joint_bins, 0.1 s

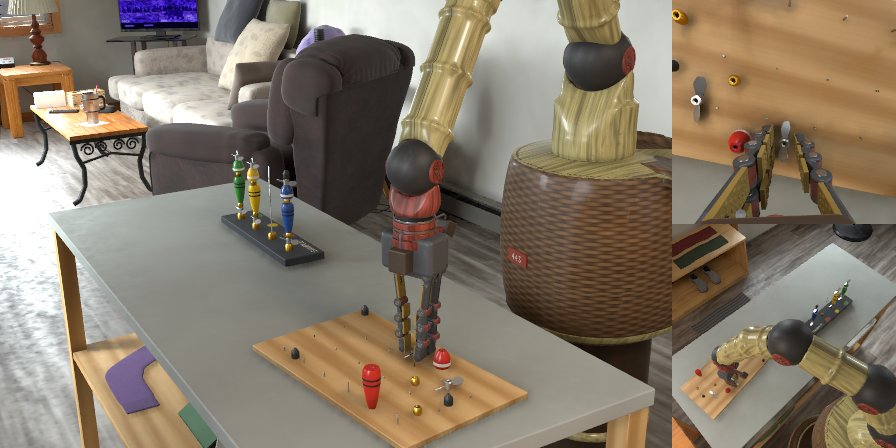R joints -26 32 34 81 0 33 -1, 573 266 35, 0 0 -100, 46 -89 0, 24. Torso joints 287. Base. Camera 1148 1339 628, -37 -88 -31, -92 39 -3

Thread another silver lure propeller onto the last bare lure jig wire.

128 128 128 128 128 128 128 46 128 128 128 128
